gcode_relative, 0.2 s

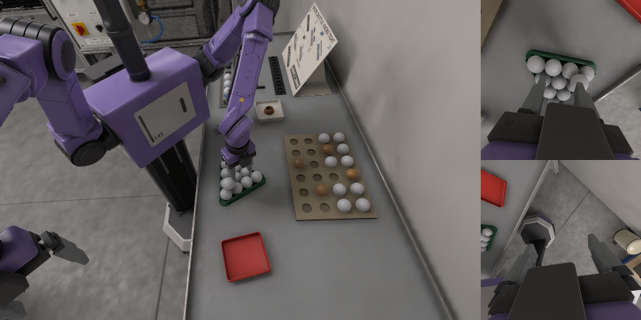R 406 -422 1225, 0 0 -100, 0 -100 0, 94. L 390 47 998, 0 -1 -100, -27 -96 1, 52. Base. Camera 704 -244 1623, -44 41 -80, 74 67 -7

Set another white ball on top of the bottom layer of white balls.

T2 G91 G1 X23.2 Y37.1 Z-6.5 A0.2 B0.1 C0.8 S51.9
